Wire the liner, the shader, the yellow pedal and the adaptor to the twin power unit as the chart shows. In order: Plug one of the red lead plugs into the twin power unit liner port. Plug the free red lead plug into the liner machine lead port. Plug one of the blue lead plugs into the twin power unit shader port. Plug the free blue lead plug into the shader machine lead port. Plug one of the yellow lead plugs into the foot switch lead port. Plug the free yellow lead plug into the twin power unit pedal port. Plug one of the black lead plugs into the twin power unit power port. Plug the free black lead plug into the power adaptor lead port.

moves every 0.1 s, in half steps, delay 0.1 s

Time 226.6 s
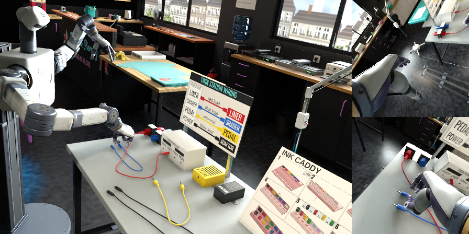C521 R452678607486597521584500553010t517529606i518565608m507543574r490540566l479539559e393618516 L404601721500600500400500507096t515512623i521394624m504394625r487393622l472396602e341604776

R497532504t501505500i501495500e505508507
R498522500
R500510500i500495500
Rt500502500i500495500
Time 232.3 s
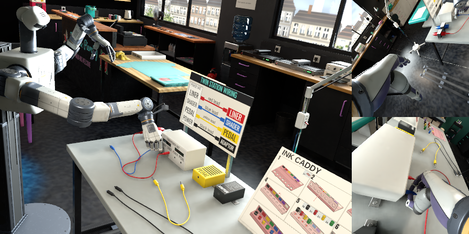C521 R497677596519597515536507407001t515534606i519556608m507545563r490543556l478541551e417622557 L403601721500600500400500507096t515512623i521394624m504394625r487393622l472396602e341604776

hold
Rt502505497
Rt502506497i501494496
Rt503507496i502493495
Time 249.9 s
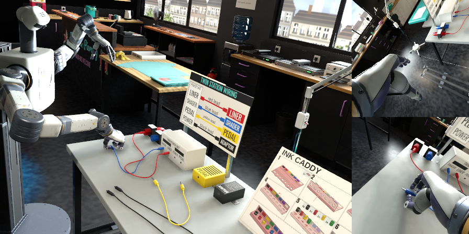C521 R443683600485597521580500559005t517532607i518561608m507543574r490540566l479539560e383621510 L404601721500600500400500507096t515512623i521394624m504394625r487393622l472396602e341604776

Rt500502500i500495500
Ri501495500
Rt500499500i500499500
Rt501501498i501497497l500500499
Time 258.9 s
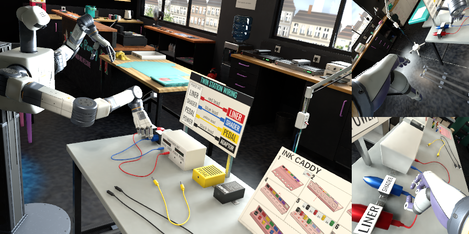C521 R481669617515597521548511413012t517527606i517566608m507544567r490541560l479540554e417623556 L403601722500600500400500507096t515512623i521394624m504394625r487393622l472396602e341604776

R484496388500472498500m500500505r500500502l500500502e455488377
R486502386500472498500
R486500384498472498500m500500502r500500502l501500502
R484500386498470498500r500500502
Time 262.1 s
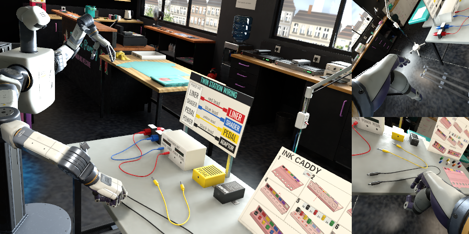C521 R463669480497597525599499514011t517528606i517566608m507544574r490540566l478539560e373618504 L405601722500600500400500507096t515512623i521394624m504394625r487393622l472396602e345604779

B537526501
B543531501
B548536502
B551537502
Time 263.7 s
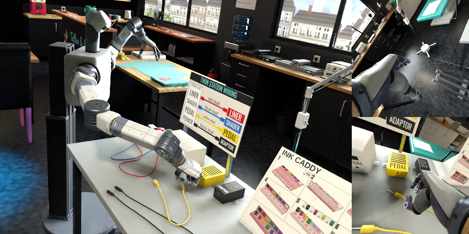C521 R527670522496597525599500516011t517528606i517566608m507544574r490540566l478539560e435618543 L466602763500600500400500505096t515512623i521394624m504394625r487393622l472396602e402604817

hold
hold
hold
hold
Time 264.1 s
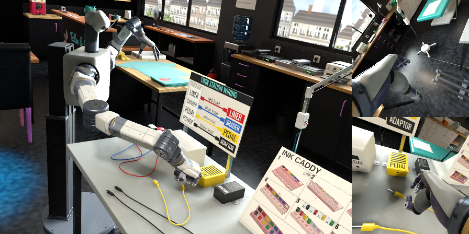C521 R527670522496597525599500516011t517528606i517566608m507544574r490540566l478539560e435618542 L466602763500600500400500505096t515512623i521394624m504394625r487393622l472396602e402604817

R494512509
R495528521
R491538529
R492536527
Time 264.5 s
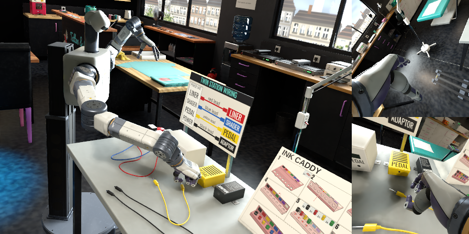C521 R526673524496597525599500516011t517528606i517566608m507544574r490540566l478539560e432619541 L466601763500600500400500505096t515512623i521394624m504394625r487393622l472396602e402604817

R493534519
R496530512
R499528506
R502524502t500505500i500495500
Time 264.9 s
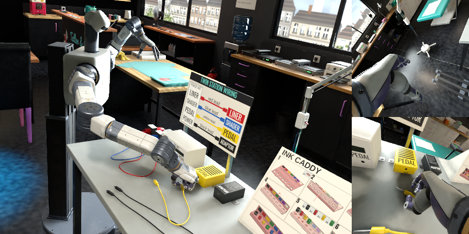C521 R525680528496597525599500516011t517528606i517566608m507544574r490540566l478539560e430621541 L466601763500600500400500505096t515512623i521394624m504394625r487393622l472396602e402604817

R500516500
R500508500i500495500
Ri500495500
Ri501495500
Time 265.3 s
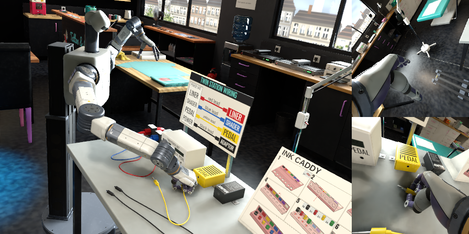C521 R525683528496597525599500516004t517533606i518561608m507544574r490540566l478539560e430622541 L466601763500600500400500505096t515512623i521394624m504394625r487393622l472396602e402604817

Rt500499500i500499499
Rt501501499i501497498m500500499r500500499l500500499
Rt501506497i501494496m500500497r500500497l501500497
Rt501509496i501492496
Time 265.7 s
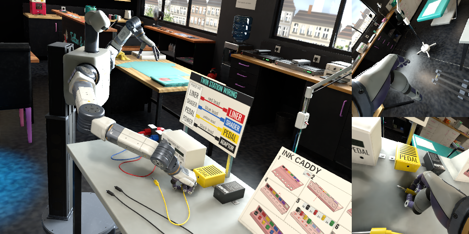C521 R525683528496597525599500516003t518533606i519558607m507544573r490540565l478539559e430622541 L466601763500600500400500505096t515512623i521394624m504394625r487393622l472396602e402604817

Ri501493496m500500497r500500497l501501497
Rt501509496i502491496m500500497r500500497l501500498
Rt501509496m500500497r500500497l500500498
R500492500500504498500t501509496m500500497r500500497l500500498
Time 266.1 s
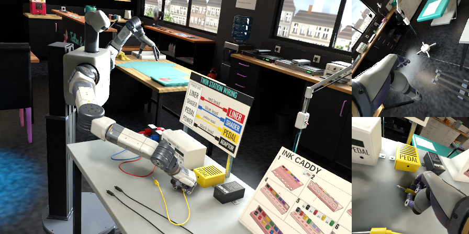C521 R525683528496597525599500516001t518534605i519557607m507544569r490540561l479540556e430622541 L466601763500600500400500505096t515512623i521394624m504394625r487393622l472396602e402604817

R500480500500512498500m500500497r500500497l500500498
R498472500500522500500
R496470499500530500500m500500497r500501498l500501498
R496476501500536498500
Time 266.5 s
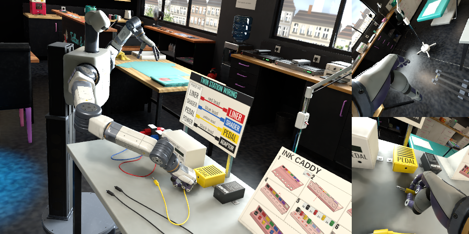C521 R525680528498597525600500508001t518534606i520557607m507544566r490540559l479540553e427620540 L466601763500600500400500505096t515512623i521394624m504394625r487393622l472396602e402604817

R496484501501538496500
R495490503498538498500m500501498r499501499l500501499
R496492501498540498500
R495490503500540498500
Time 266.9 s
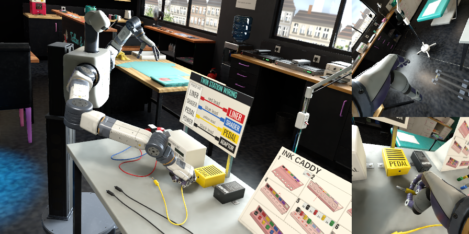C521 R524676528507597523598498479001t518534606i520557607m507545563r490541557l478541552e417615537 L466601763500600500400500505096t515512623i521394624m504394625r487393622l472396602e402604817

R495492503500540498500r500501499
R495492503500540498500
R495492503500540498500
R496492501498542500500
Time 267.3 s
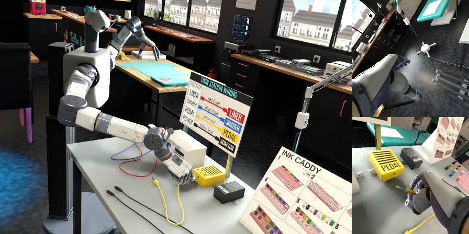C521 R524674529515597520588497453002t518534606i520557607m507545562r490542556l478542551e413613536 L466601763500600500400500505096t515512623i521394624m504394625r487393622l472396602e402604817

R495492503498542500500
R497492504498542500500
R495492503500540500500
R497494504500538498500
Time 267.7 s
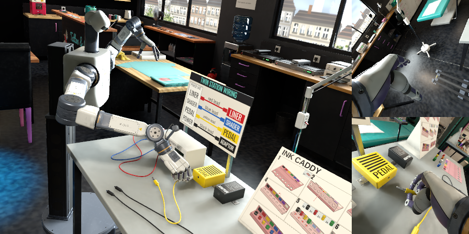C521 R523672529520597514571496429002t518534606i520557607m507545562r490542556l478542551e414613536 L466601763500600500400500505096t515512623i521394624m504394625r487393622l472396602e402604817

R499498504498534498500
R505510507498526500500e522502503
R513526510
R515528510500506500500
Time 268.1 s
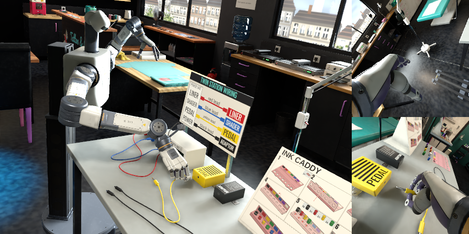C521 R523673530523597509554494416002t518534606i520557607m507545562r490542556l478542551e417614537 L466601763500600500400500505096t515512623i521394624m504394625r487393622l472396602e402604817

hold
R502504500
R500500500
hold
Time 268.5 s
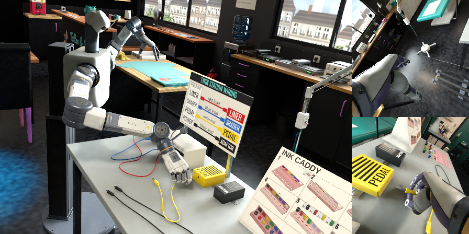C521 R525676531524597508553495415002t518534606i520557607m507545562r490542556l478542551e419615537 L466601763500600500400500505096t515512623i521394624m504394625r487393622l472396602e402604817

hold
R507502505500504502500t502509495r500501500
R513502508500508502500
R517502511500512502500
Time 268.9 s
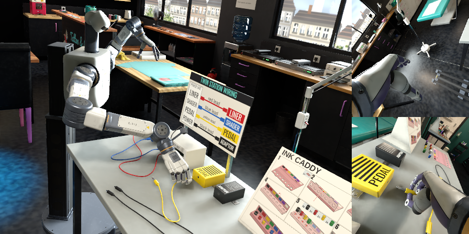C521 R526676532523597508551495414001t518535605i520557607m507545562r490543556l478542551e421616537 L466601763500600500400500505096t515512623i521394624m504394625r487393622l472396602e402604817

R517502511500512500500
R518502511500510500500
R517500511
R517500511500504502500
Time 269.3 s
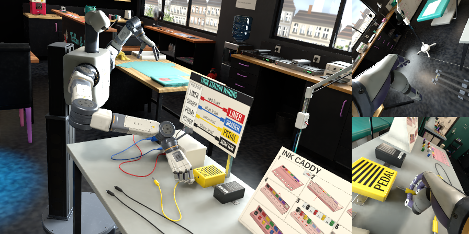C521 R529677534523597507545495411001t518535605i520557607m507545562r490543556l478542551e426617539 L466601763500600500400500505096t515512623i521394624m504394625r487393622l472396602e402604817

R515500508
R513500508
R509500506
R507500505
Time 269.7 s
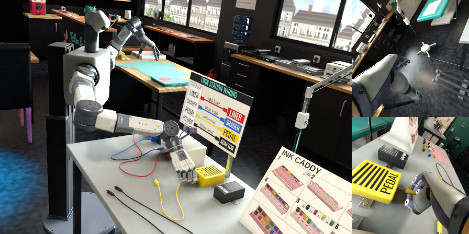C521 R532677535523597506544495410001t518535605i520557607m507545562r490543556l478542551e429618540 L466601763500600500400500505096t515512623i521394624m504394625r487393622l472396602e402604817

hold
hold
hold
R504500503t502511495i501489495
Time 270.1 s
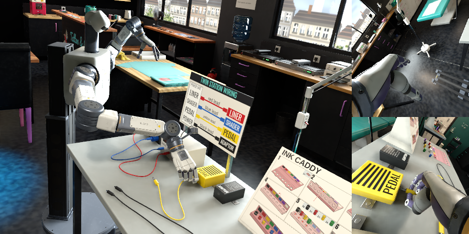C521 R533677536523597506544495410001t518535605i520557607m507545562r490543556l478542551e429618540 L466601763500600500400500505096t515512623i521394624m504394625r487393622l472396602e402604817

R509500506t503515492i502486492
R513500508t503516491i502485491
R513500508t503517490i503484491
R515500508
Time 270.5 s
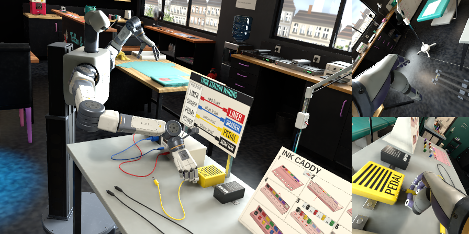C521 R534677536522597506544495410001t517535605i519557608m507545562r490543556l478542551e431619541 L465601763500600500400500505096t515512623i521394624m504394625r487393622l472396602e402604817

R517500511t504517491
R516500513500508500500
R516498513500514498500
R518498515500518498500
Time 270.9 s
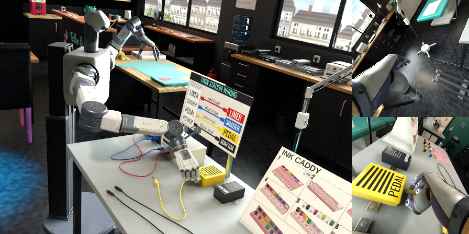C521 R535677537523597505539495408001t516535606i519557608m507545562r490543556l478542551e434620542 L465601763500600500400500505096t515512623i521394624m504394625r487393622l472396602e402604817

R521500518500520500500
R523500520500520500500
R525498520500518500500t505516491i503483490
R521498518500512500500
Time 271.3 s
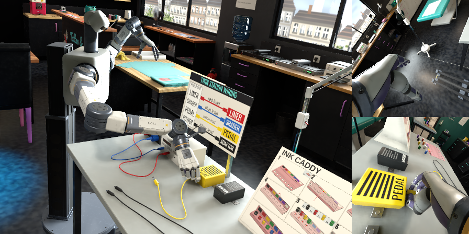C521 R538677539524597501526495403001t514535606i519557608m507545562r490543556l478542551e439621545 L465601763500600500400500505096t515512623i521394624m504394625r487393622l472396602e402604817

R516496515500506500500
R514498512500502500500
R514502512
hold
